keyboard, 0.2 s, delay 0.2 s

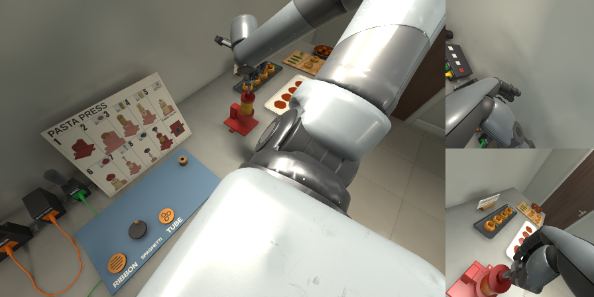R 104 419 618, -2 100 0, 61 1 79, 18, tips 17 29 124, 25 63 124, 6 65 124, -13 42 57. L -509 186 -68, 7 -4 100, 93 -36 -8, 96, tips 17 13 122, 29 -106 123, 6 -107 125, -18 -107 121. Base. Head -56 55. Camera 681, 0 82 57, 100 0 0

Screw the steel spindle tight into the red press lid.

R> d1 e23 x15
